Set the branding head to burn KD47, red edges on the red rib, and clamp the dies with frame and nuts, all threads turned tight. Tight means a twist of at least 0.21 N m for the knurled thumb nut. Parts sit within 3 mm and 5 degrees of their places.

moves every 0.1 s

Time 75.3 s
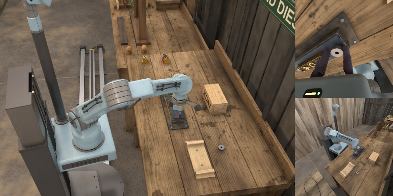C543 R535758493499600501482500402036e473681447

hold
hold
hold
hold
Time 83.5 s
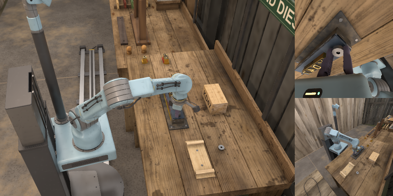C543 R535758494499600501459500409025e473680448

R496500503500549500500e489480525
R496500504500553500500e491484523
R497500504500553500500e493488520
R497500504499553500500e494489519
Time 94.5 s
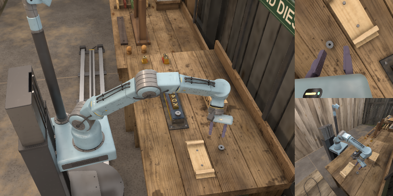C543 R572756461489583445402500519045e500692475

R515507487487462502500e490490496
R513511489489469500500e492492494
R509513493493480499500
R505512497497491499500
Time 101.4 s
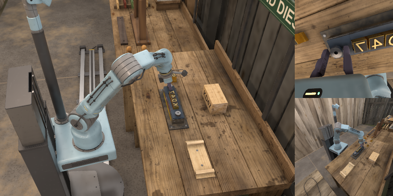C543 R530757542522598502510500400037e480673476

R501501500498485520500
R501501500498486518500
R500501500498490513500
R500501500
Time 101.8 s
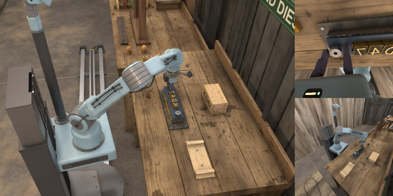C543 R530757542499600501527501404037e489681474

hold
hold
hold
R499500503500499500495e503503500
R498501505500499500463
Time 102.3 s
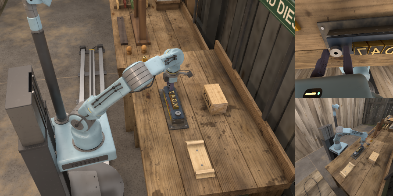C543 R530757542499600501528501404034e490682475

hold
hold
R500500500
R500500500499503500500
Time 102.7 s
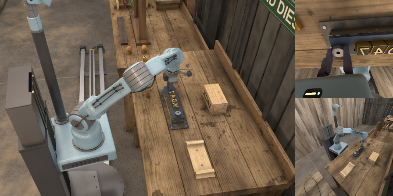C543 R530757543499600501528501404025e490682475

R498500500499515500500
R497500500500529500500
R495501500499541500500e481481519
R495500501499549500500e475476526
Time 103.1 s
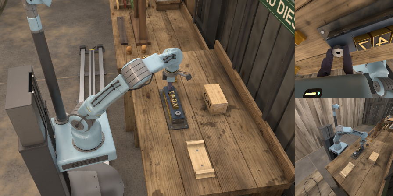C543 R528757543498600501489500401025e486678479

R495500502500553500500e479481522
R495500503500553500500e485488517
R496500504499553500500
R497500505499551500500
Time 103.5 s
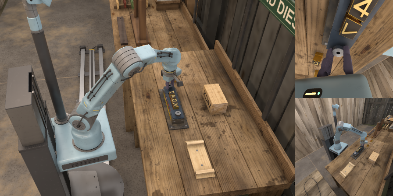C543 R526757544499600501422499438025e479672487

R498500505500552500500
R499500506500552500500
R500500506500554500500
R502500506500555500500
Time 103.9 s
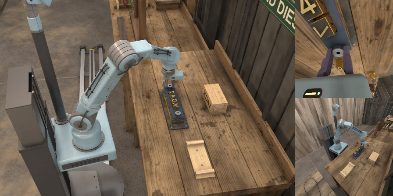C543 R526758546499600501401499511025e475669494

R503500506500556501500
R504500505500555500500
R505500504500555500500e499500511
R506500503500555501500
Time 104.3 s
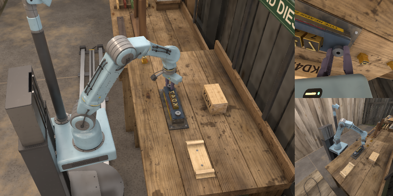C543 R527758549499600501441499581025e473668500

R507500502500556500500
R507500501500555500500
R507500500500554500500
R507500498500556500500
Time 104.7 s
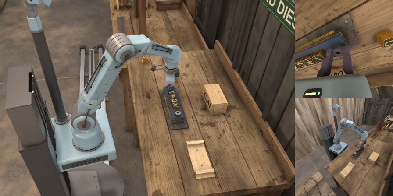C543 R529758549500600500519500598025e472668505

R507500497500556500500
R506500496500554500500
R505500495500556500500
R504500494500556500500
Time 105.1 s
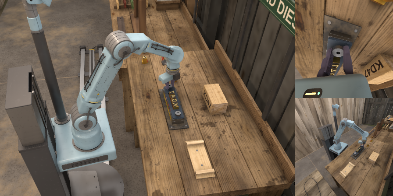C543 R532758548499600500586500552025e470668510

R503500494500555500500
R502500493500554500500e497499505
R501500494500550500500e496499503
R500500495500543500500
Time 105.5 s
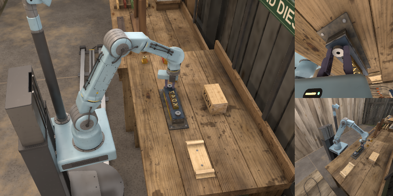C543 R532758545499600500597501475025e468668512

R500500496500528500500
R501500498500513500500
R501500499
hold
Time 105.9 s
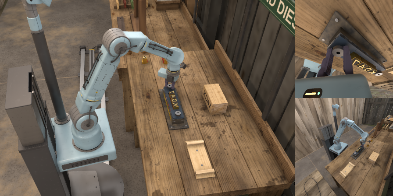C543 R532758545499600500587501451025e467668514

R501500499500499500511
hold
hold
hold
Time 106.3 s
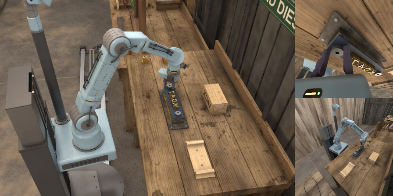C543 R532758544499600500587501451036e467668513

hold
R502501501500491500500
R505500502500476500500
R505500503500461500500
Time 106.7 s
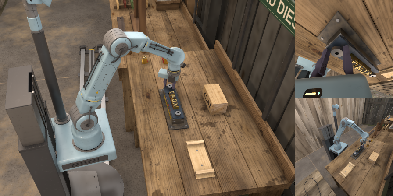C543 R533758545499600500594501466036e469668513

R502500506500452500500
R500500508500447500500
R499501509500445500500
R497500508500446500500
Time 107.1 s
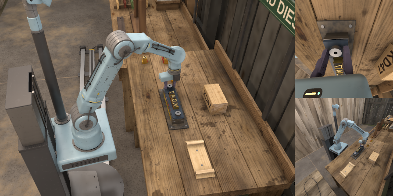C543 R533758548499600500591500542036e471669510

R495500507500446500500e505500489
R493500505500444500500
R493500503500445500500
R492500503500445500500
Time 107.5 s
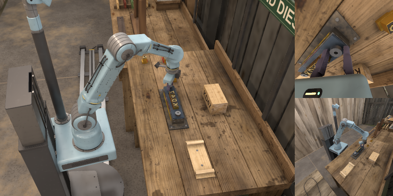C543 R531758550499600500531500595036e473669506

R491500501500446500500
R491500499500445500500
R492500497500444500500
R493500495500444500500e503500484
